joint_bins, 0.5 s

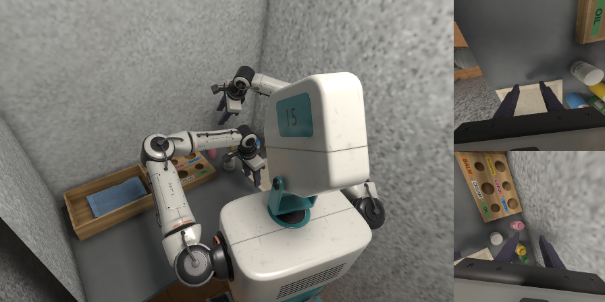R joints 123 9 -105 63 -75 73 -28, 634 -15 1057, 49 14 -86, 87 -19 46, 54. L joints 112 9 -102 96 109 -65 7, 411 -85 879, 7 -24 -97, 97 24 1, 54. Torso joints 242. Base. Camera -228 284 1666, 70 -27 -66, -33 -94 4

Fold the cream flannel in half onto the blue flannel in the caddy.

128 128 128 126 128 127 127 108 113 94 120 90 122 139 130 108 127 128 128 128
